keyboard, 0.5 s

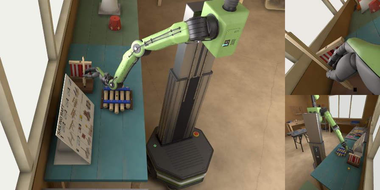R -242 1339 1428, -97 22 -3, -3 0 100, 6, tips 15 36 124, 24 56 125, 6 56 126, -10 42 56. Base. Camera 1482, 6 72 69, 100 -8 0

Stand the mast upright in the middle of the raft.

> f1 x6
